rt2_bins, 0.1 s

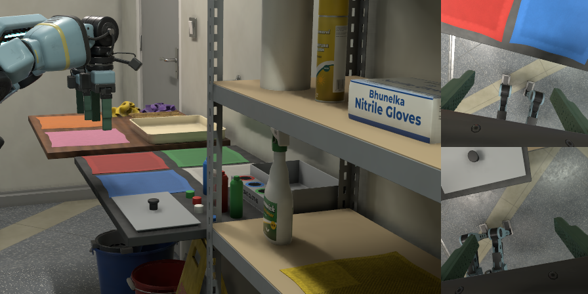R 460 -347 273, 0 0 -100, 0 -100 0, 110. L 510 134 208, 0 0 -100, 0 -100 0, 110. Base. Camera 123 -1943 576, 36 91 -22, 93 -37 1

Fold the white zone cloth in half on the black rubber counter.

0 128 128 128 128 128 128 0 128 128 128 128 128 128 0 129 132 127
